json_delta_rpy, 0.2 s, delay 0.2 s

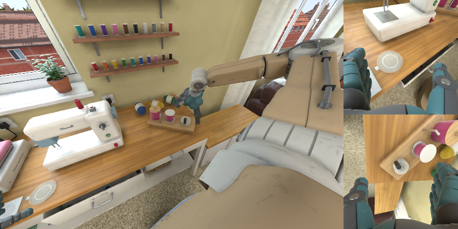R 403 -537 237, 29 -22 -93, 94 -12 32, 156, tips 0 -96 180, 43 93 184, 14 93 184, -14 93 184, -43 93 184. L 603 336 110, 39 -73 -56, -82 -56 16, 156, tips 0 97 180, 43 -93 183, 14 -93 183, -14 -93 183, -43 -93 183. Camera 77 -61 700, 53 -53 -66, -71 -71 0

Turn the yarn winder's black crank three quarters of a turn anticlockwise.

{"done": true}
